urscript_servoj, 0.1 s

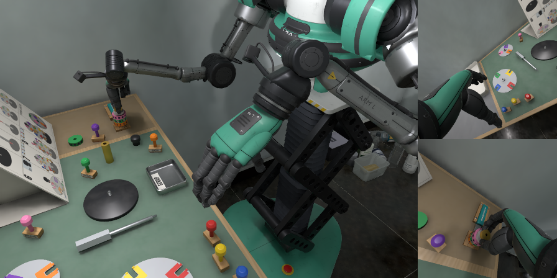R joints 31 1 5 82 -40 -106 78, 509 -362 80, 0 1 -100, -10 -99 -1, 19, tips 16 28 124, 24 61 125, 6 64 125, -9 40 60, -21 39 54. L joints 23 56 -5 128 50 -92 33, 447 288 268, 0 0 -100, -100 0 0, 96, tips 15 12 123, 21 -106 124, 4 -106 125, -12 -107 122, -28 -104 102. Torso joints 317. Base. Camera 648 613 640, -35 -71 -60, -89 46 -2
servoj([0.5391, 0.0198, 0.0876, 1.4308, -0.6900, -1.8529, 1.3682]) # right
rq_move(204) # right
set_thumb([0.016, 0.028, 0.124]) # right
set_index([0.024, 0.061, 0.125]) # right
set_middle([0.006, 0.064, 0.125]) # right
set_ring([-0.009, 0.040, 0.060]) # right
set_little([-0.021, 0.039, 0.054]) # right
servoj([0.4061, 0.9835, -0.0822, 2.2272, 0.8804, -1.6133, 0.5764]) # left
rq_move(0) # left
set_thumb([0.015, 0.012, 0.123]) # left
set_index([0.021, -0.106, 0.124]) # left
set_middle([0.004, -0.106, 0.125]) # left
set_ring([-0.012, -0.107, 0.122]) # left
set_little([-0.028, -0.104, 0.102]) # left
set_torso([0.317])
set_base([0.000, 0.000, 0.0000])

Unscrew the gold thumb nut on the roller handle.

servoj([0.3663, 0.1755, 0.0060, 1.6613, -0.4103, -1.6808, 1.0449]) # right
rq_move(244) # right
set_thumb([0.017, 0.049, 0.118]) # right
set_index([0.022, 0.052, 0.122]) # right
set_middle([0.006, 0.053, 0.121]) # right
set_ring([-0.009, 0.040, 0.058]) # right
set_little([-0.020, 0.039, 0.053]) # right
servoj([0.4087, 0.9824, -0.0861, 2.2280, 0.8777, -1.6144, 0.5781]) # left
